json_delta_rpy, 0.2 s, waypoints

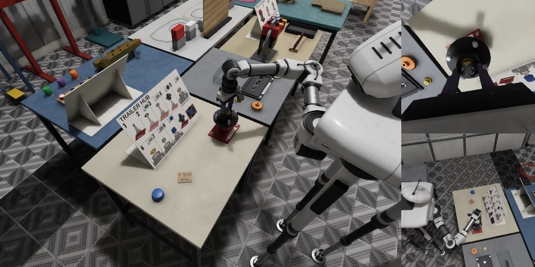R 652 -32 167, 0 -1 -100, 5 100 -1, 41. Base. Camera 192 643 944, 44 -47 -77, -73 -68 0

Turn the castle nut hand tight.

{"arm": {"rotation": {"roll": 0.0, "pitch": 0.0, "yaw": 25.5}}, "base": {"forward": -0.1, "left": -0.1, "turn_left": 0.0}}
